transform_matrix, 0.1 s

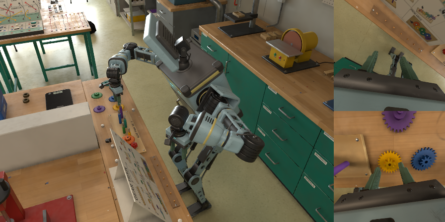R 416 -312 53, 1 1 -100, 10 -100 -1, 48. L 345 383 195, 0 0 -100, 31 -95 0, 60. Base. Camera 777 1168 1131, -34 -71 -62, -90 44 -1
right matrix: 0.995 0.097 0.006 0.416 0.097 -0.995 0.006 -0.312 0.006 -0.005 -1.000 0.053; gripper: 0.048
left matrix: 0.950 0.311 -0.004 0.345 0.311 -0.950 -0.001 0.383 -0.004 0.000 -1.000 0.195; gripper: 0.060
base: 0.000 0.000 0.000

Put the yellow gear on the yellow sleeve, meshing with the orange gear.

right matrix: 0.995 0.096 0.006 0.416 0.096 -0.995 0.006 -0.313 0.007 -0.005 -1.000 0.042
left matrix: 0.950 0.311 -0.004 0.345 0.311 -0.950 -0.002 0.383 -0.005 0.000 -1.000 0.195
